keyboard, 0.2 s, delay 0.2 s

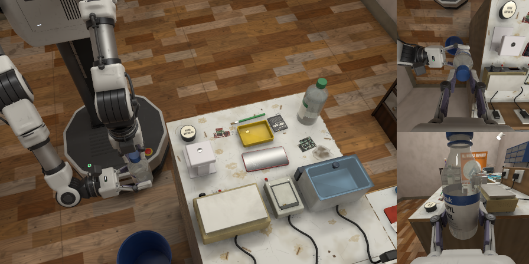R -165 913 445, 97 -1 26, 26 0 -97, 55. L -177 786 438, 1 100 2, 97 -2 24, 28. Camera 1825, -1 84 54, 100 1 0

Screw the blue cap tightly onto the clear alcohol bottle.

R> x10 L> a1 r1 w1 e24 x28
